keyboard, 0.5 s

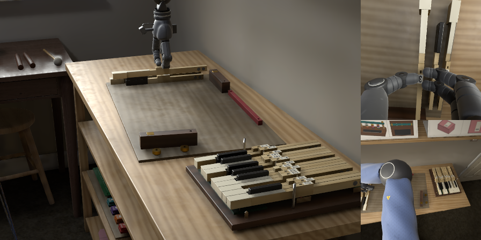R -66 630 2101, 1 100 0, -24 0 97, 6, tips 0 -15 159, 15 13 160, -15 13 160. Base. Camera 714, 0 37 93, 100 1 0

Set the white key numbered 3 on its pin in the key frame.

> d23 r16 s112 x6
